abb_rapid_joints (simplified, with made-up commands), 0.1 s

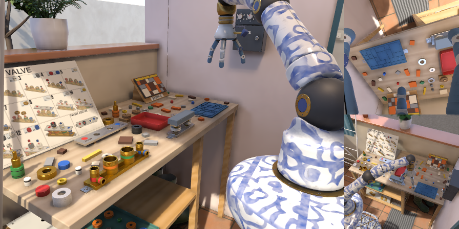R joints 50 47 5 39 -7 94 -89, 439 -454 1056, -5 -4 -100, 75 66 -6, 142, tips 0 -82 147, 71 41 147, -71 41 147. Torso joints 486. Base. Camera 77 610 1193, 47 -82 -32, -86 -50 3
MoveAbsJ [50.5,47.3,4.9,38.7,-6.9,94.3,-88.9], v10, fine, tool0;
g_MoveTo 142.1;
Set_thumb [0.0,-81.9,146.7];
Set_index [70.7,40.8,146.7];
Set_middle [-70.8,40.9,146.7];
Set_torso [485.5];
Set_base [0.0,0.0,0.0];

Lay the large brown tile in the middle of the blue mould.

MoveAbsJ [52.6,48.8,7.3,37.7,-6.3,93.6,-87.3], v100, fine, tool0;
Set_thumb [0.0,-81.8,146.7];
Set_middle [-70.7,40.8,146.8];
